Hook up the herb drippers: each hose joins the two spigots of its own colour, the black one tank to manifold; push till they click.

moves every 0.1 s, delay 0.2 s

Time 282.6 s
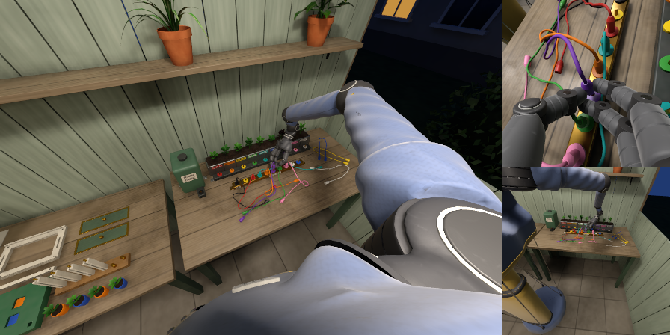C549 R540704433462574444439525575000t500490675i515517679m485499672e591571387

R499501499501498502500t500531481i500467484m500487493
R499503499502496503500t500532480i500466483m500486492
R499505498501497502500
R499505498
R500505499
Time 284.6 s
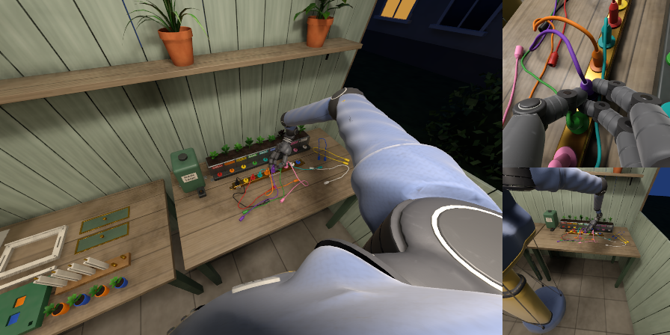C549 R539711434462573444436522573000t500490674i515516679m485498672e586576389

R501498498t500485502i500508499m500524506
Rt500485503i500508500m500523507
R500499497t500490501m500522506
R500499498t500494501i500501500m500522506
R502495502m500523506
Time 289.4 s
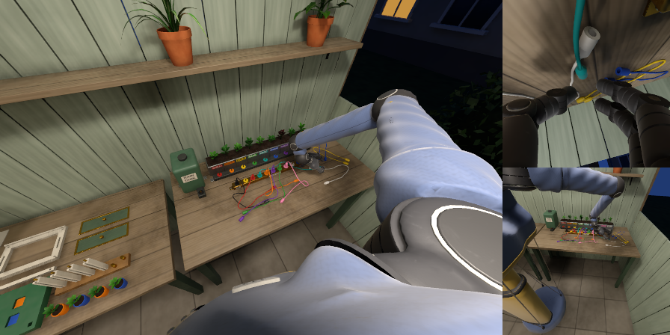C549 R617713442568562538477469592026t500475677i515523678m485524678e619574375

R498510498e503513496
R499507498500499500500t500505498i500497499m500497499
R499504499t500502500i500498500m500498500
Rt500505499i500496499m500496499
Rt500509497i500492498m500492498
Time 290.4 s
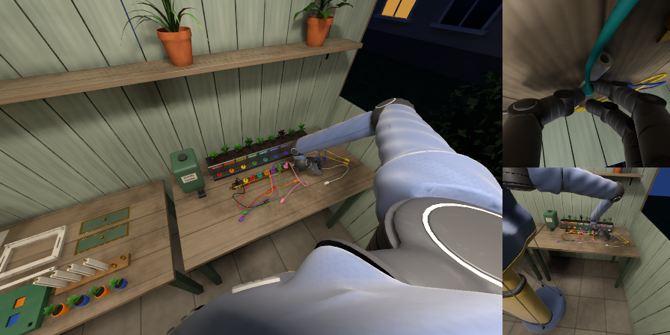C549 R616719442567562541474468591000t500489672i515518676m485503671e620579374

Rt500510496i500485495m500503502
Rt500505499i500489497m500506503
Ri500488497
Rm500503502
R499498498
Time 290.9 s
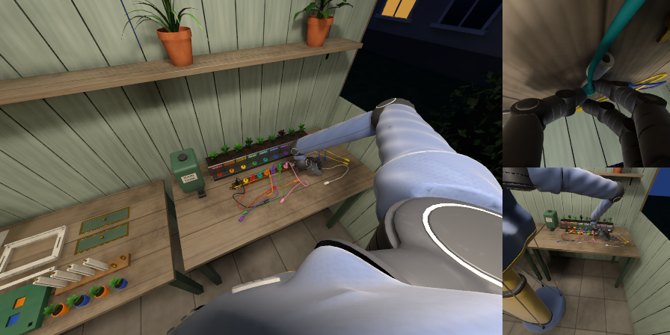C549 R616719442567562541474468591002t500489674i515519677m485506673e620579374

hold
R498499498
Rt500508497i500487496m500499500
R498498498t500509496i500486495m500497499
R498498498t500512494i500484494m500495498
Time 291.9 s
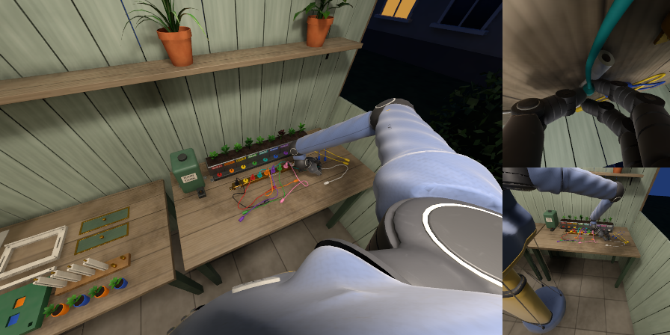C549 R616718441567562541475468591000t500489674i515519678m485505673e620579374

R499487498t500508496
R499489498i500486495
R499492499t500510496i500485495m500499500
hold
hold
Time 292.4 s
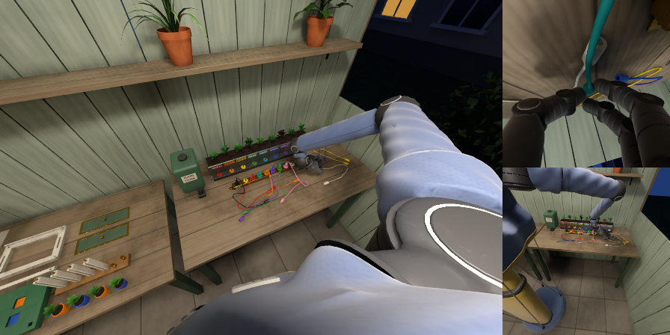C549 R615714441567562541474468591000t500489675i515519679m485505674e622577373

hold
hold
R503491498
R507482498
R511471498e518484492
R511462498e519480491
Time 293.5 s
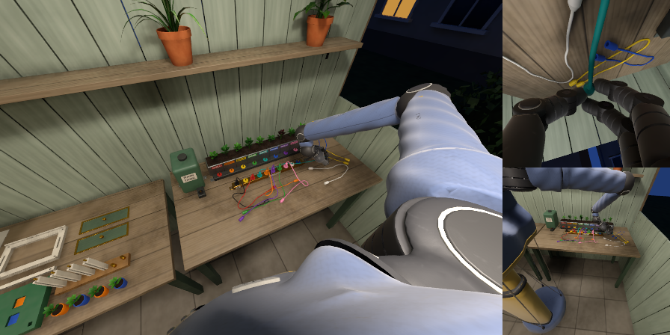C549 R617690443566563541472469591000t500490675i515519679m485503674e632563369

R471477507477473490500t500524486i500471487m500490494e499484502
R473480505475469489500m500490495e503483500
R474481504475468489500i500470487e505486498
R474483504477468489500e506488496
R473483504477466489500e506489496
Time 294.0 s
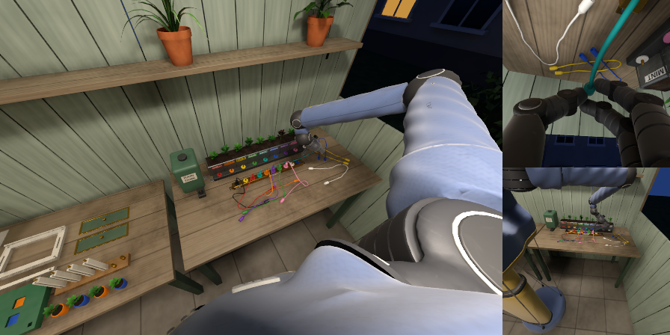C549 R601678446557569544431511571000t500491674i515519679m485501673e632554369

R472484503478465489500e505487496
R472485502480464488500e505489496
R471483502481463488500
R471486500481462487500
R470487500483461487500
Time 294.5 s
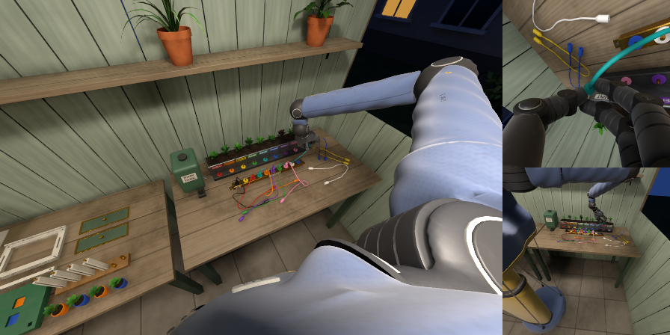C549 R586669449543577548412547503000t500491674i515519679m485501673e634547368

R469488499484461487500e502492498
R469489498485460486500e501490498
R468490498487459486500e500490499
R467492497488458486500e500492499
R467493496490457486500e501494499
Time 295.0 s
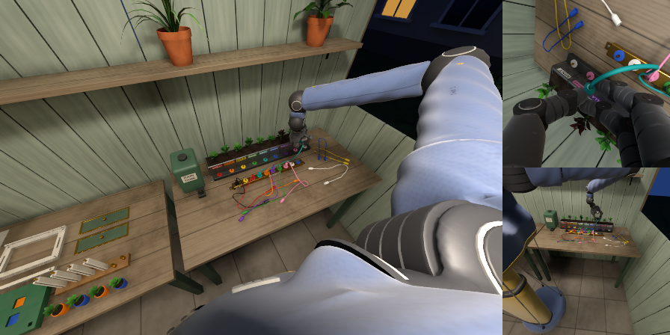C549 R569664449527582550453556432000t500491674i515519679m485501673e633541368

R468495496491458486500
R467496498493458486500
R468500498494458486500
R469503499496458486500e496496502
R470507500497458486500
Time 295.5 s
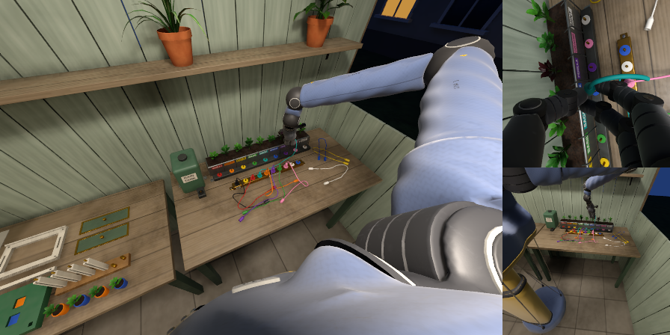C549 R550662448510586551533545417000t500491674i515519679m485501673e631538369

R473511501499459487500
R475515502500459487500e495504504
R478518502502459487500e495504504
R479520502503459487500e495506504
R483526502504461488500e500518502
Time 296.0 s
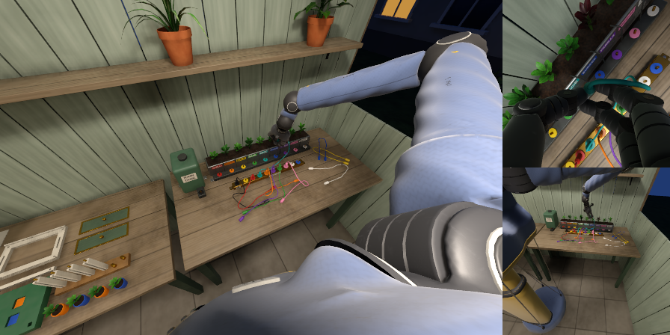C549 R534668450494586550592525469000t500491674i515519679m485501673e627537372

R486533501505464489500e506536500
R490538501505472492500e503538502
R494540502503484496500e495530505
R496538503502492498500
R497534503e496531503
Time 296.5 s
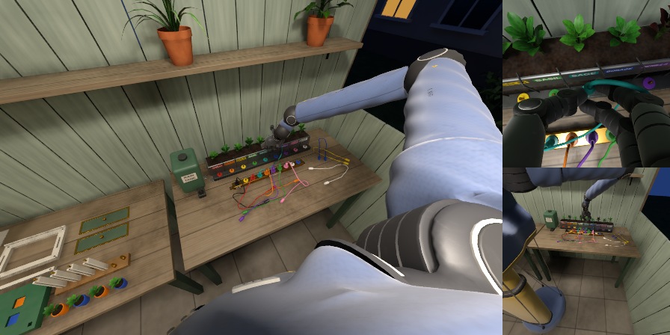C549 R526686451480585548595505531000t500491674i515519679m485500673e624549374

R498527502e498529501
R501518501
R500508500
R500502499t500519490i500475490m500495497
Rt500514493i500479492m500499499
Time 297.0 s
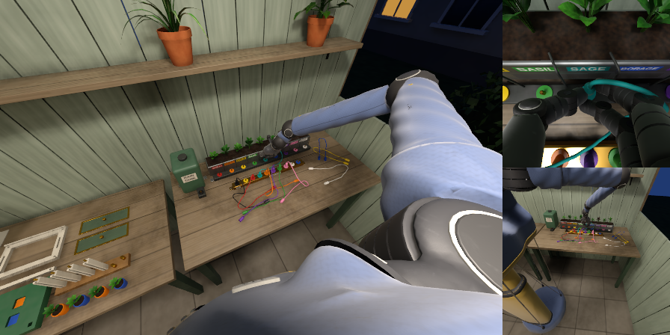C549 R525702453479585548594503535000t500491674i515519679m485500673e622560375

Rt500509496i500483494m500503501
Rm500502501
R500501498500499500500t500512494i500481493m500499500
R499504498501498501500t500513494i500480493m500497499
R498505498501498501500
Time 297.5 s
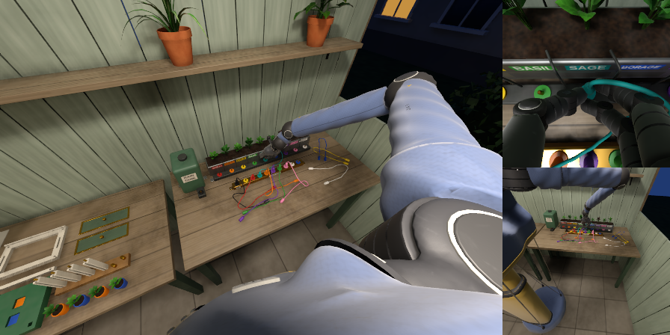C549 R524702453479585548594503535000t500490675i515519679m485503674e622560376

R499505498501499500500
R499504498t500514493
R500504499
R499504499
R499504499
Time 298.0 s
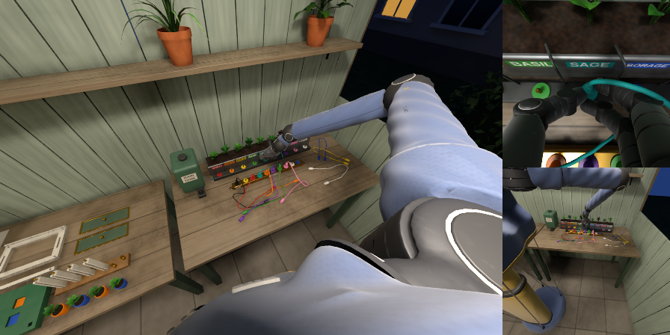C549 R524706453477584549593503537000t500490675i515519679m485502674e621562376

R499506499t500515493i500478492m500496499
R499509500t500519490i500475490m500494497
R499511500t500522488i500473489m500491496
R500513499t500525486i500470487m500489494
R500513500t500528484i500467485m500487493
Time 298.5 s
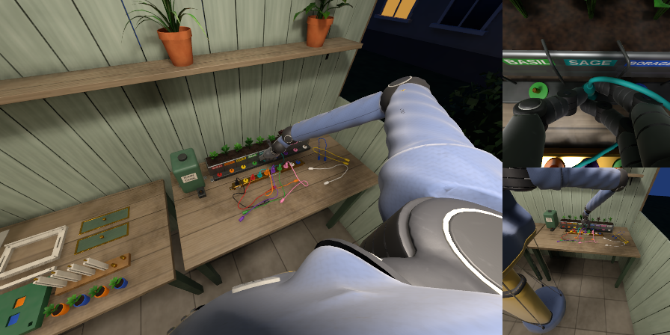C549 R524708454477584549593503537000t500491674i515519679m485501673e620564377

R500509500t500530481i500464483m500484491
hold
hold
hold
R501505499t500525486i500468486m500489494
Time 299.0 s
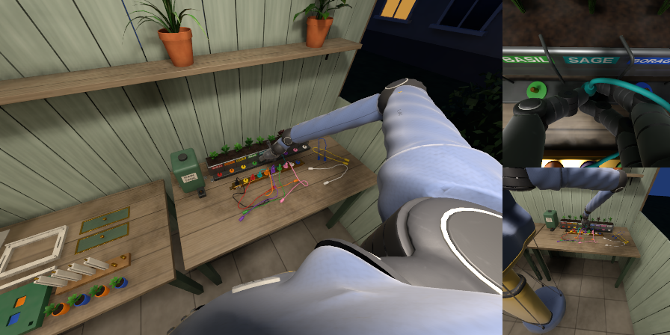C549 R524710455477584550593503537000t500492673i515520679m485500673e620565378

R501502498t500508496i500483493m500504500
R501500498t500489502i500499497m500519504
R500499498t500484503i500504498m500523505
Rt500482504m500519505
R499497498i500504500m500514504
Rt500496501i500503500m500510503
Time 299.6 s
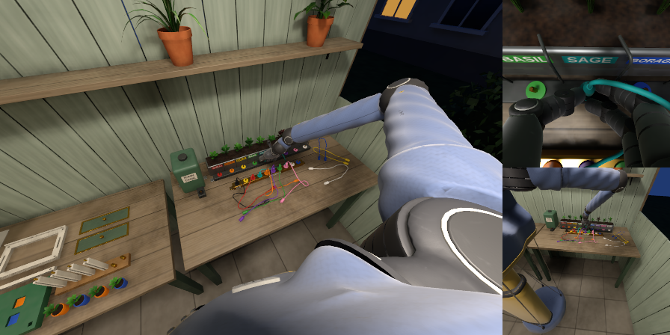C549 R524710453477584549593503537014t500481675i515522678m485513675e620564376

R499496498t500501499m500508502
R501491495m500507502
R503484491t500502500m500502501
R506473485m500498499e516485492
R508463479i500500501m500496499e527488484
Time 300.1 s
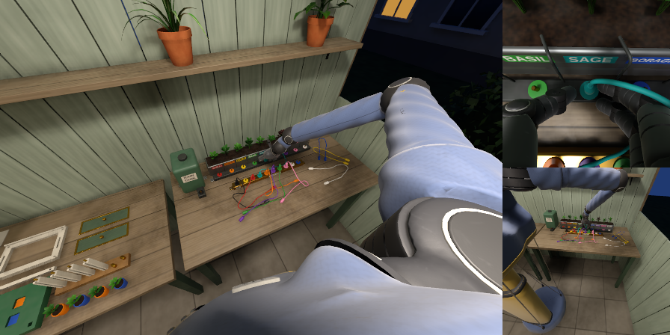C549 R525707452477584549593503537029t500475676i515525678m485527679e623563374

R508456478498503503500i500499501e536493477
R510455479496506507500e536493474
R513460482492512513500i500498500
R518468486488518519500
R529477491484523523500
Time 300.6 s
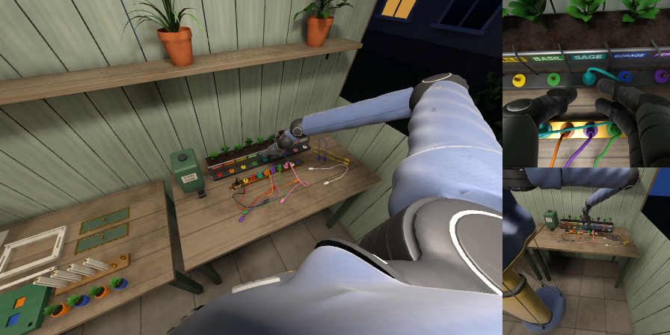C549 R530687442474584547594512531026t500476677i515524679m485524678e641557362

R539485494480527527500
R546492496476529528500
R549498498474529527500
R549502501472528525500
R549505502470528524500
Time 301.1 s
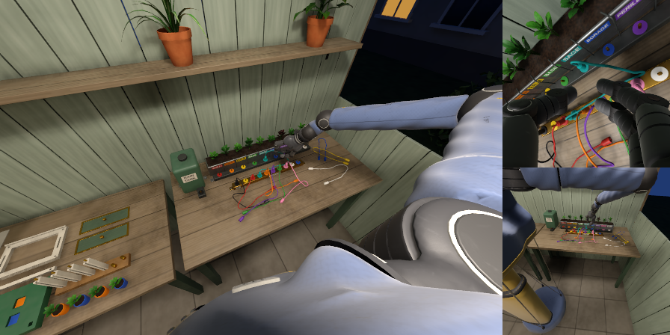C549 R548678438454583533579555473026t500476677i515523678m485524678e661558342

R549506502468528522500
R548506502467526520500
R547509502466525518500e497506505
R546512501464524516500e491508512
R542516501463522514500e485515520
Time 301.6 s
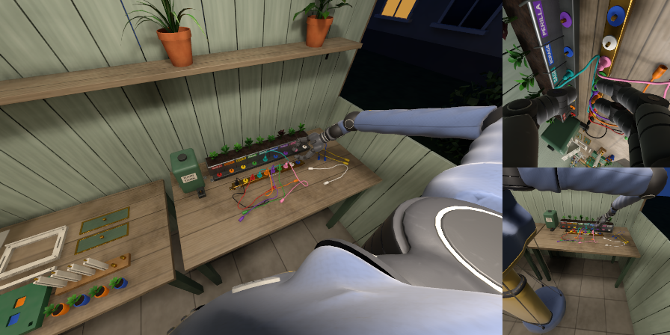C549 R575682440433573514525540412025t500476677i515523678m485524678e666561335

R537522501464520512500e479520524
R531527501469516509500
R528530500474513507500
R522530499483508504500
R516528498493503501500
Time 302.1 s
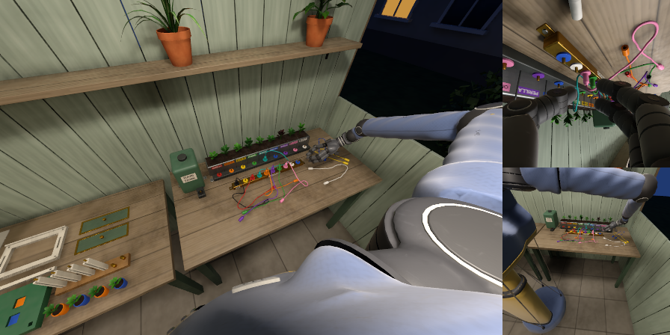C549 R596694441420560497487477404025t500476677i515523678m485524678e656571345

R510521498
R507513497
R503506498
hold
hold
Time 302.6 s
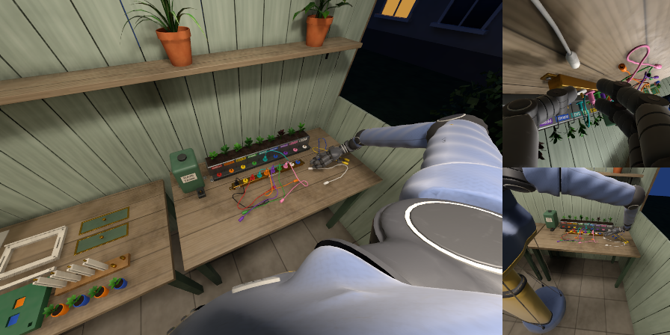C549 R604707440418557494483466408025t500476677i515523678m485524678e651580349

hold
R500501500500501500500
R500506501
R500513501500501500500
R499517501500502500500
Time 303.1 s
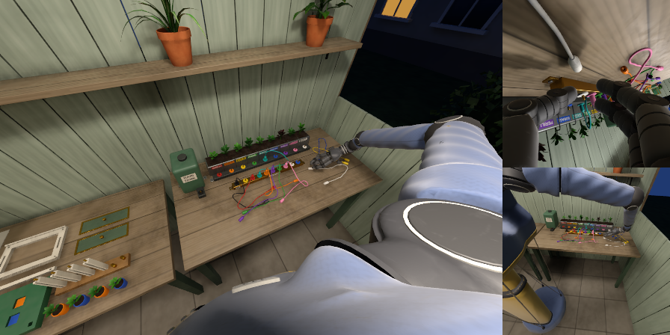C549 R604709441418557495482466408025t500476677i515523678m485524678e651581349

R499518500
R500515499t500501500i500499500
R499510499i500498500m500498500
R498506499
Rt500503501i500495500m500496500
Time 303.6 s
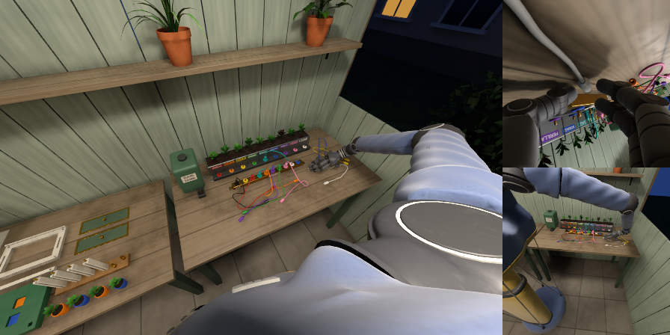C549 R604717443418557496481466408023t500478676i515523678m485523678e647589350

Rt500503501i500494500m500495500
Rt500503501i500494500m500495500
Rt500503501i500494500m500495500
R499502496t500503501i500498500m500495500
Rt500499501i500499499m500495500
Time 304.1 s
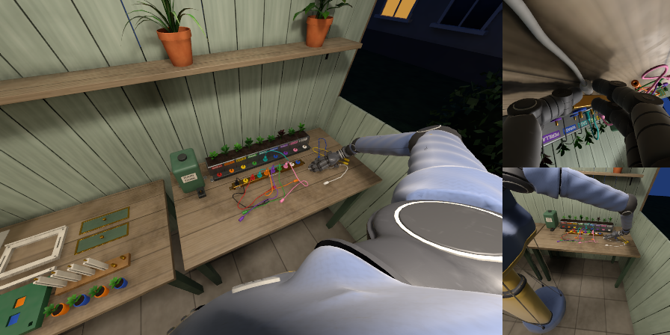C549 R604718443418557497480467408011t500484676i515517679m485517678e647590351

R499502496500500499500m500495500
Rm500495500
Rm500495500
R499502497t500499500m500499500
Rt500510496i500491497m500493496
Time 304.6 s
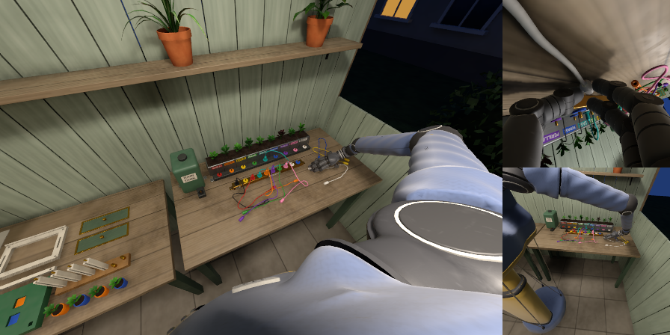C549 R604718443418557497480467408007t500485676i515517678m485510678e647590351

Rt500521490i500482493m500485492
Rt500528485i500476489m500480489
Rt500524487i500475489m500485492
Ri500474489m500488494
hold
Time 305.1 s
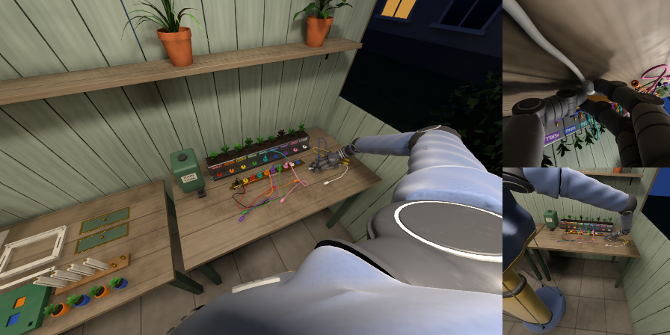C549 R604718443418557497480466408000t500490674i515518678m485500673e646590351

hold
R500501497
hold
R501501497
hold
R501501497
R502501497
hold
Rt500522488i500473488
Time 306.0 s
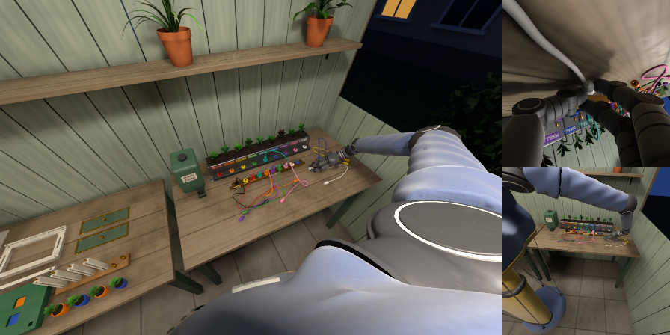C549 R604718443418557497480466408000t500490674i515518678m485500673e646590351

R501499497
R501496497
R500491498
R500487498t500520490i500474489m500490495
R499487498t500515493i500478491m500494497
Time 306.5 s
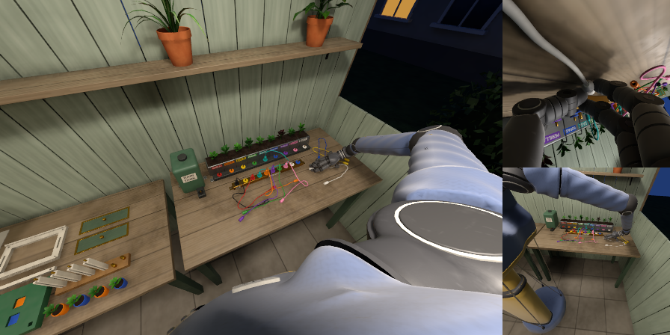C549 R605718442418557497480466408000t500490674i515518678m485500673e648588350

R498489498t500509496i500483493m500498499
R500493499t500507497i500485494m500501500
hold
hold
hold
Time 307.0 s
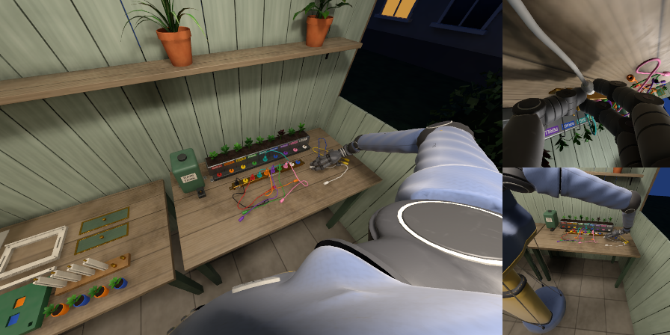C549 R605714442418558497480467408000t500489675i515517678m485501674e649585349

R499503498
R499507498
R499508499
R499508499
R499505498
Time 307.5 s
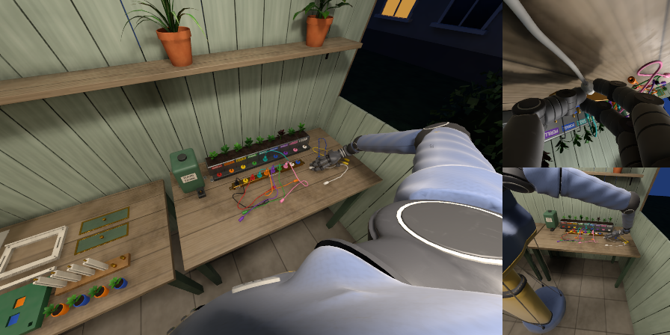C549 R605716442418558497480467408000t500489675i515517678m485502674e648588350

R500501498t500506498i500489496m500499500
R500500498t500502499i500496499
Rt500499500i500501500m500501500
Rt500498500i500502500m500503500
Rt500497500i500504500m500504500
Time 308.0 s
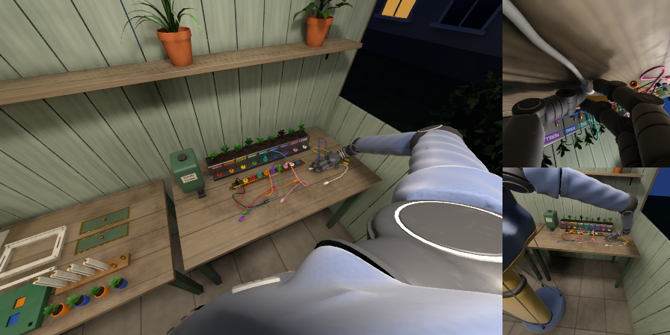C549 R605718443418557497480466408000t500488675i515518678m485501674e647589351

Rt500496500i500504500m500505500
Rt500489500i500509500m500515502
Rt500486501i500507500m500516503
Rt500485502i500502500m500514503
Rt500485503i500498500m500508502
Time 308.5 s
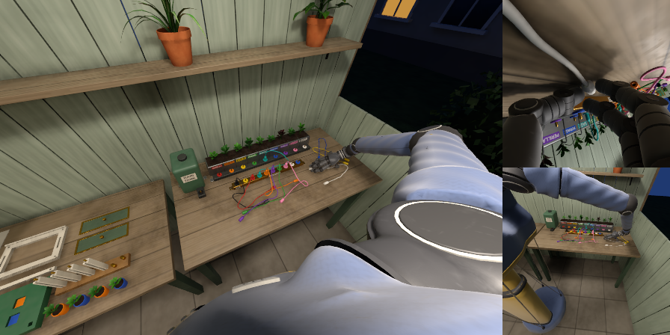C549 R605718442418557497480466408011t500484674i515525678m485511675e647589350

Rt500486504
Rt500486504i500498500m500503501
Rt500486505
Ri500499500
R499500499t500485505
R499495499t500485505
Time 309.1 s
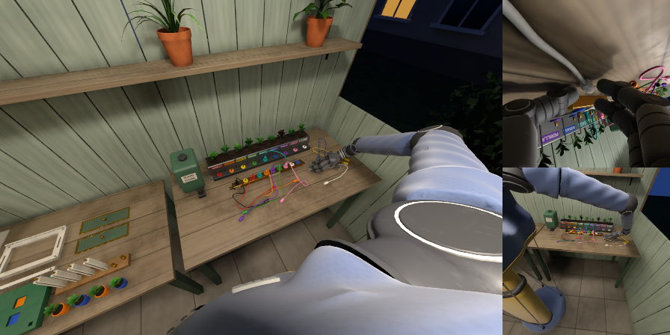C549 R605718443418557497480467408023t500478675i515524678m485523678e647589351

R498489499t500485505
R497481499
R496474499t500499500
R498476498t500509498
R498483498t500511497
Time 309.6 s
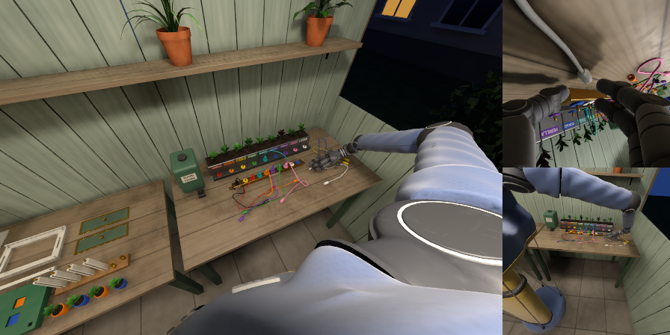C549 R604711442418558497480467408038t500463680i515523678m485523678e651583348

R499491499t500509498
hold
hold
hold
R500500498
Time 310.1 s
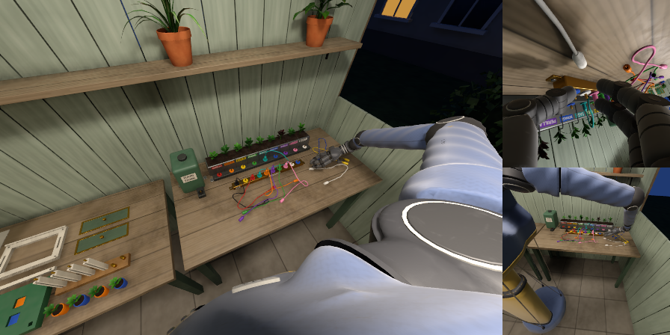C549 R604707442418558497480467408026t500474677i515523678m485523678e652580348

R500503497500499500500
R501508497500498500500
R501513497500497500500
R500515497500497500500
R500514498500497500500
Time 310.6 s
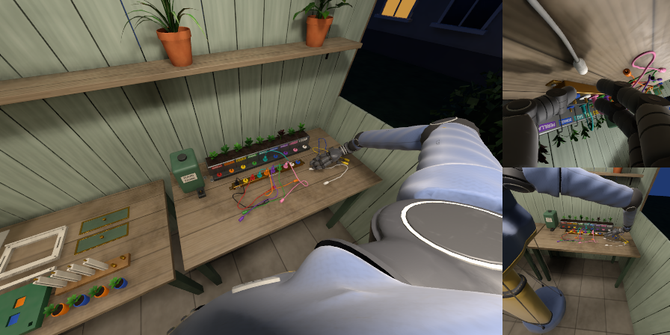C549 R604711442418557494483466407026t500475677i515523678m485523678e649584351

R501512498
R500511497t500501499
R500507497t500505498i500498499m500497499
R499506497t500509497i500493498m500493498
R499505497t500516494i500487495m500486495
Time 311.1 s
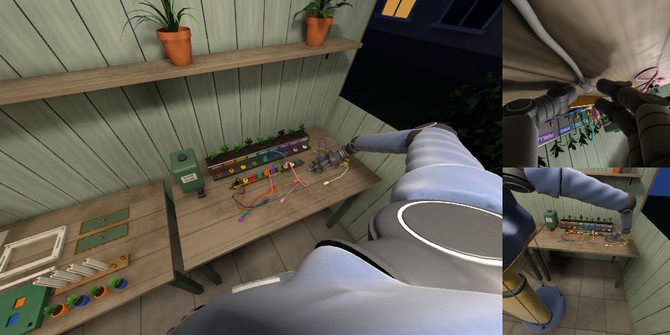C549 R605718442418557492486467407023t500478675i515523678m485523678e644589353

Rt500523490i500480493m500480493
Rt500521490i500480493m500482493
Rt500517492i500478492m500487495
Rt500515493i500476491
Ri500475491m500493498
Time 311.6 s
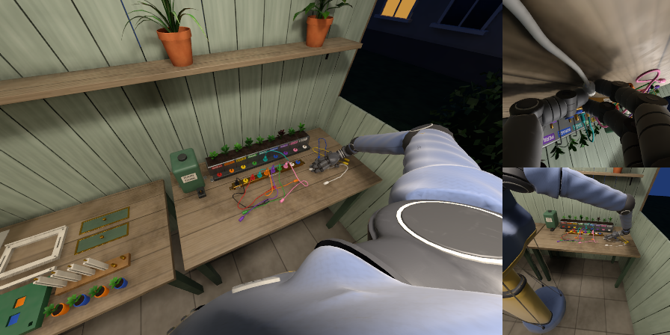C549 R605719442418557492486466407000t500492671i515519676m485504671e643590354

Rt500515493
Rt500516492i500475490
Rt500517492i500474490m500493497
R500502498
hold
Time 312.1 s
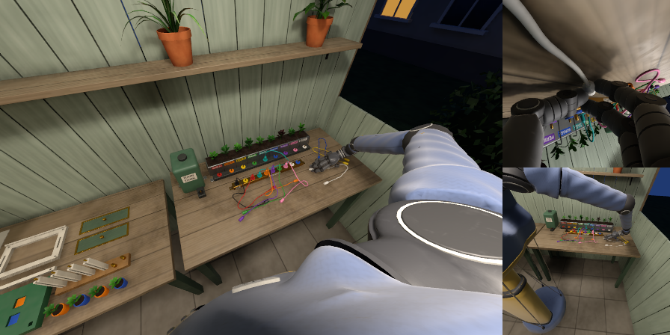C549 R605719442418557492486466407000t500492672i515519677m485503672e643590354

R500502497t500517491i500472489m500492496
R501502497
hold
R501502497
hold
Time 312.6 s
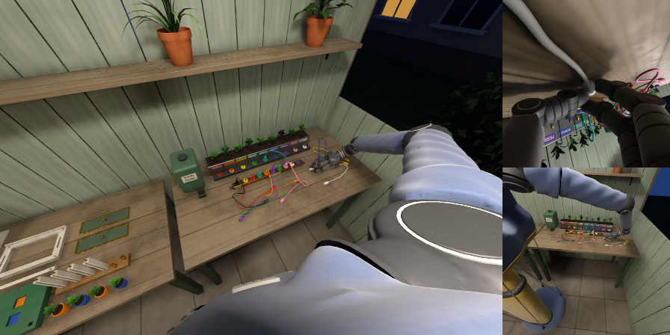C549 R605719442418557492486465407000t500492672i515519678m485503672e643591354

R501500497
R501497497
R501492497
R501488498t500518491i500472487m500491496
R499487498t500514494i500475489m500495498
R498488498t500509497i500479492m500499500
